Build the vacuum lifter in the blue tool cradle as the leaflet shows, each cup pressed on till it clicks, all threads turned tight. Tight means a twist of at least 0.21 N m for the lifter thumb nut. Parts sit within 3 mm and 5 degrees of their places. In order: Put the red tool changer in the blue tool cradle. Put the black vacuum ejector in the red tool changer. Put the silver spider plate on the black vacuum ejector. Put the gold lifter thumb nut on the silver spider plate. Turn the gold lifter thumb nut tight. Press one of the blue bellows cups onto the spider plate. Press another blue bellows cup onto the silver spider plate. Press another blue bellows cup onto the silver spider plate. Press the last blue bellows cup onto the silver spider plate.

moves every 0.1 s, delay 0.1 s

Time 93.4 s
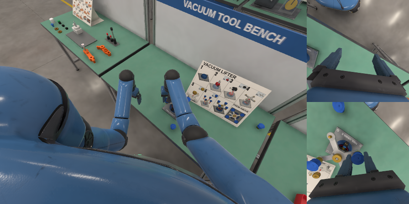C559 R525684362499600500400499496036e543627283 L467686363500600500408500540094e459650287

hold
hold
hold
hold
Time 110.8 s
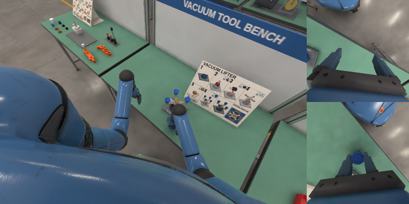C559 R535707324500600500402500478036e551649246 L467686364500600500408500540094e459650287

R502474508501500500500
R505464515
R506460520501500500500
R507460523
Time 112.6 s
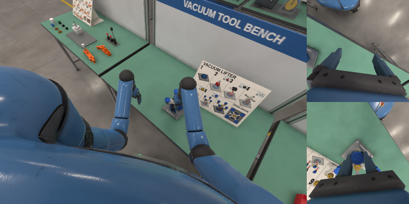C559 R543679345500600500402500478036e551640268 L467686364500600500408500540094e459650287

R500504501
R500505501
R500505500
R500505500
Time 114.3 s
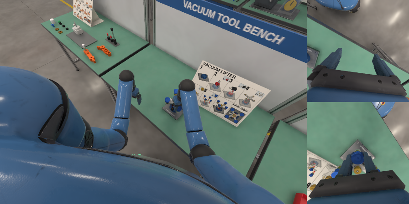C559 R543684347500600501402500478036e551640269 L467686364500600500408500540094e460650289

R500500500
R500496499
R500495499
hold
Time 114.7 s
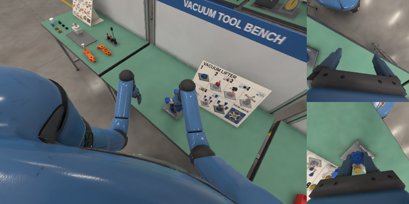C559 R543683345499600500402499478036e551640267 L467686363500600500408500540094e459650287

hold
hold
hold
R500499499500500499517
R500501499
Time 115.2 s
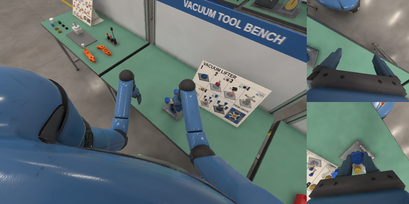C559 R543683345499600500402499478036e551640267 L467686363500600500408500540094e459650287

hold
R501501499
hold
hold
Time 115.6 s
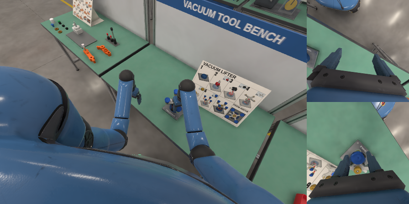C559 R543684345500600500402500478053e551640267 L467686364500600500408500540094e459650288

hold
hold
R499492500
R502485498501501500500
R512483487504504501500
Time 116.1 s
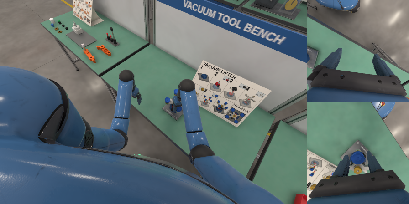C559 R543682345500600500402500478053e551640268 L467686364500600500408500540094e459650287

R524486474506507502500
R533499467504509501500
R537514466500510500500
R538523467497510500500
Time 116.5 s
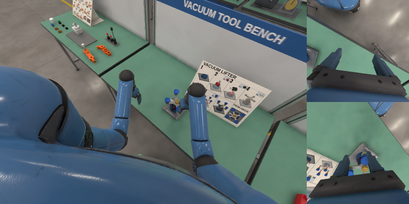C559 R552678336499600507401500487053e555646257 L467686364500600500408500540094e460650287

R536524471496509499500
R529519477496507499500
R521513483497505500500
R513507489498503500500
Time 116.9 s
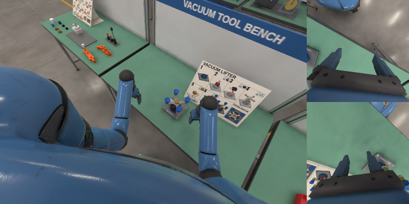C559 R567687323500600502400500501053e559649246 L467686364500600500408500540094e459650287

R507504494
hold
R501500499
hold
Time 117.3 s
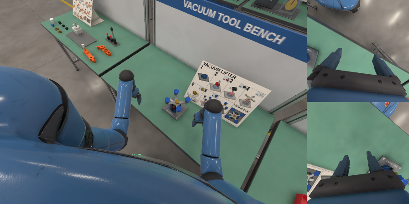C559 R571689320500600500400500503053e559650244 L467686364500600500408500540094e459650288

hold
hold
hold
hold
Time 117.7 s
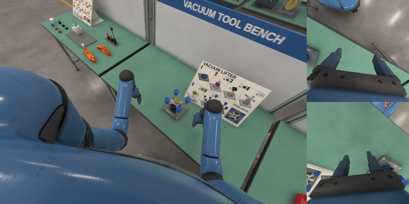C559 R571689320500600500400500503053e559650243 L467686364500600500408500540094e459650287

hold
hold
hold
hold
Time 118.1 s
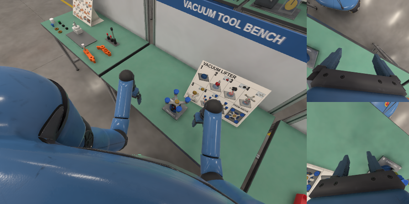C559 R571689320500600500400500503053e559650244 L467686364500600500408500540094e459650287

done
